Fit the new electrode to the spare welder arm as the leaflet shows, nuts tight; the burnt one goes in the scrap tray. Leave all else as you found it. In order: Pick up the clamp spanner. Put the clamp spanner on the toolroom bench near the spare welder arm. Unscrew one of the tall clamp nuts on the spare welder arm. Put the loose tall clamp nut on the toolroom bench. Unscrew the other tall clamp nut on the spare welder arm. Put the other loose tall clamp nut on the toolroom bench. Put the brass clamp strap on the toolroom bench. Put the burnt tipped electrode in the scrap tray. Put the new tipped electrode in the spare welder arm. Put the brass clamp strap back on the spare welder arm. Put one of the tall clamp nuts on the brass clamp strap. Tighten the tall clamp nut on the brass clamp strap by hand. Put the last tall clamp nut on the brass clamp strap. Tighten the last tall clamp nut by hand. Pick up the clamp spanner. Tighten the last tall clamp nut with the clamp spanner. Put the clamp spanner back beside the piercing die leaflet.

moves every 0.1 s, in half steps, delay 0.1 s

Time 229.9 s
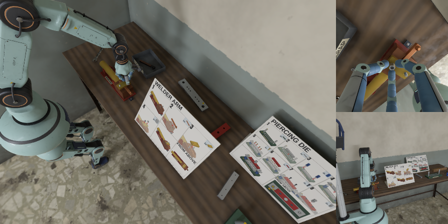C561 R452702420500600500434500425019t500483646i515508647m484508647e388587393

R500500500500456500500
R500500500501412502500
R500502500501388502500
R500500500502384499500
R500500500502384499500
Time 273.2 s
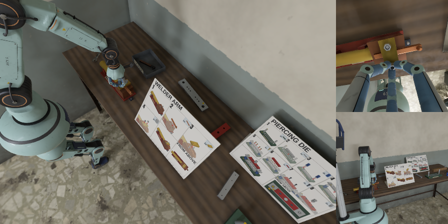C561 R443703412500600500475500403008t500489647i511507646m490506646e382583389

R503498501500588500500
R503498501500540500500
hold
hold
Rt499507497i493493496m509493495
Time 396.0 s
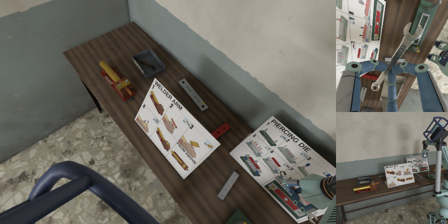C561 R616659268500600500408500461008t500480632i506504632m493504632e546591216

R499604492
R499604492500498500500
R499602492
R500602494
R500604494
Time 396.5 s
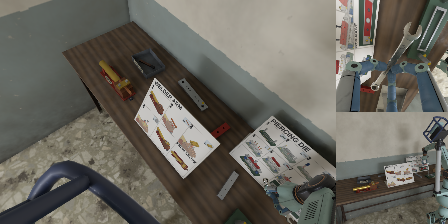C561 R616688266500600500409500459008t500480632i506504632m493504632e550595218

R499604496501498497500
R499602498
R500594500
R500584500500498500500
R498568501
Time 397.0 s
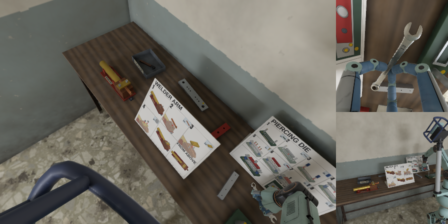C561 R616716265500600500409500459008t500480632i506504632m493504632e558604223

R498550501
R499532498
R499520498
R500510500
hold
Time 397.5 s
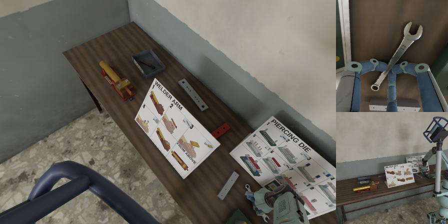C561 R616729265500600500409500458008t500480632i506504632m493504632e562610226

hold
R500502500i497497498m503498498
Rt500501500i503501499m497502499
Rt500498500i511505500m490506500
Rt500496501i513506501m488507501
Ri512506501m489506501
Ri506503501m494503501
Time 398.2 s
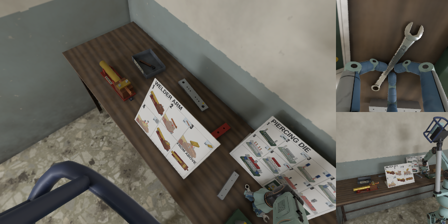C561 R616729265500600500409500458020t500479632i514508632m486509632e562610226

Rm498501500
hold
hold
hold
R500474500t500491501i510506503m490506503
R500448500t500487508i519511514m481511514
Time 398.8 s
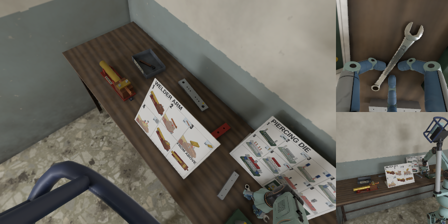C561 R616729265500600500409500458030t500477633i520511633m480512633e562610226

R500428500t500480514i517510513
R500416500
R497406499
R495402497i501501501
R489404493t500498499
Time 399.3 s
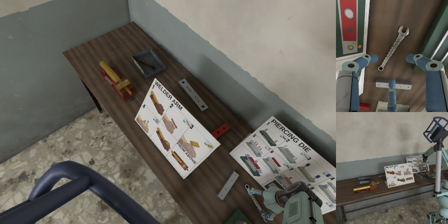C561 R616707264501600500409501458073t500456648i538522646m461523646e555601221

R481406487t500500499
R475408481
R469410477
R470424478
R475438483
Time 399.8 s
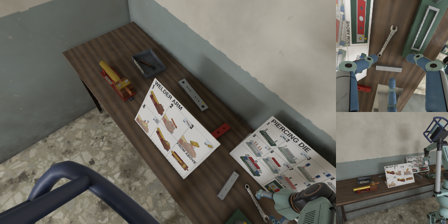C561 R609682260501600500409501458074t500455647i539523647m461523646e544589213

R487466492
R497490497
hold
hold
R500500500
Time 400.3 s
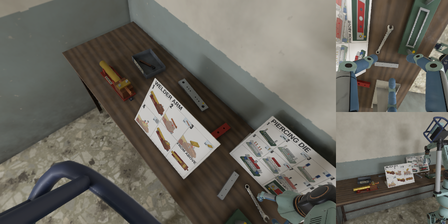C561 R607676258500600500409500458074t500455647i539523647m461523646e540585210

hold
hold
hold
hold
hold
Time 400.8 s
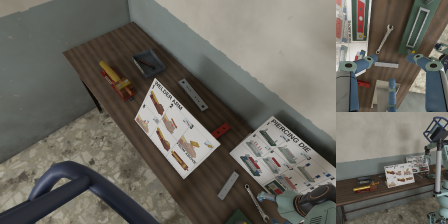C561 R607676258500600500409500458074t500455647i539523647m461523646e540585210

hold
hold
hold
hold
hold
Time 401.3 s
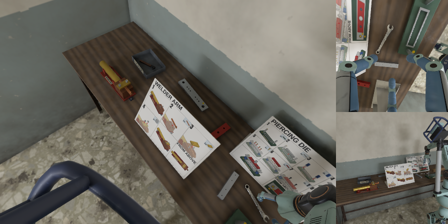C561 R607676258500600500409500458074t500455647i539523647m461523646e540585210

done
